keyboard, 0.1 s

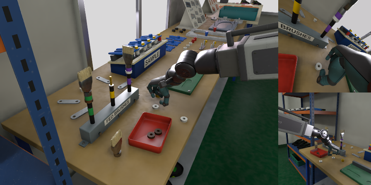R 72 451 654, -2 100 1, -58 -2 82, 17, tips 17 22 105, 17 73 105, 6 36 86, -8 31 78, -18 32 70. Camera 480, 0 53 85, 100 0 0

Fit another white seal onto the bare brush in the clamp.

> f1 x5 thumb 1 5 -1 index 0 -4 -1 middle 0 -1 -2 ring 0 0 -1 little 1 0 -2
